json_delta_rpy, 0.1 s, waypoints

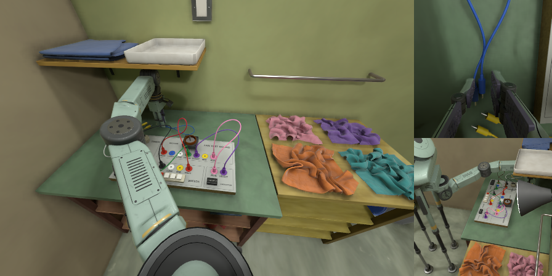R 905 120 40, -1 1 -100, -92 39 1, 26. Base. Camera 237 -15 513, 72 -13 -69, -18 -98 0

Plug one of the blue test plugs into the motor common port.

{"arm": {"position": {"x": -4.7, "y": -3.2, "z": -10.0}, "rotation": {"roll": -0.1, "pitch": -0.2, "yaw": 0.0}, "grip": 0.17}, "base": {"forward": -0.3, "left": -0.5, "turn_left": 0.0}}
